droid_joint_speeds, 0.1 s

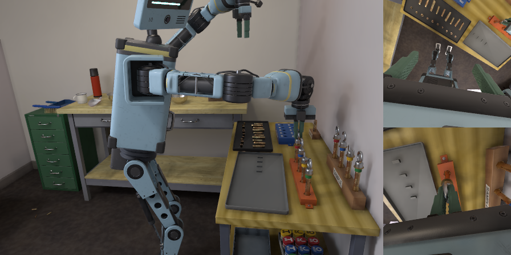R joints 98 35 -92 65 89 -84 -44, 591 -297 140, 0 0 -100, 96 -29 0, 7. L joints 143 4 -93 55 124 -111 56, 453 26 536, 1 0 -100, 0 -100 0, 110. Torso joints 498. Base. Camera 71 -1334 558, 8 95 -31, 99 -10 -6

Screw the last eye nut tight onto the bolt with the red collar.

[0.07, 0.00, -0.15, 0.01, 0.08, 0.08, 2.05, 1.00, 0.00, 0.00, 0.00, 0.00, 0.00, 0.00, 0.00, 0.00, 0.000, 0.000, 0.000, 0.00]
